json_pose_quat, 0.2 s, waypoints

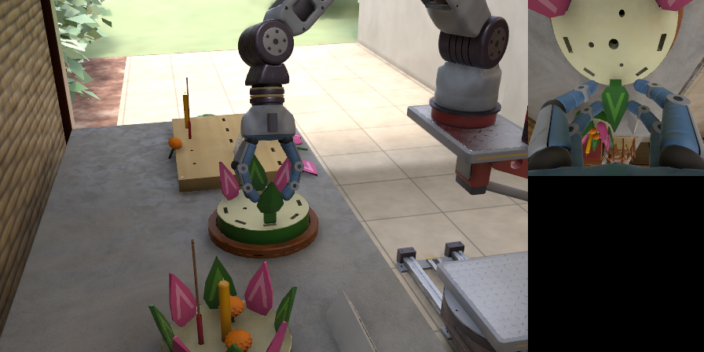R 876 415 928, 5 34 -94, -100 1 -5, 50, tips 18 -33 147, 18 33 147, -18 24 148, -18 -28 149. Base. Camera 1038 1297 1379, -15 -89 -43, -98 18 -2
{"arm": {"position": [0.876, 0.415, 0.928], "rotation": [0.138, -0.695, 0.698, 0.104], "gripper": 0.050, "thumb": [0.018, -0.033, 0.147], "index": [0.018, 0.033, 0.147], "middle": [-0.018, 0.024, 0.148], "ring": [-0.018, -0.028, 0.149]}, "base": [0.000, 0.000, 0.000]}

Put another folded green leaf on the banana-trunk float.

{"arm": {"position": [0.876, 0.417, 0.925], "middle": [-0.017, 0.020, 0.148], "ring": [-0.019, -0.025, 0.148]}}
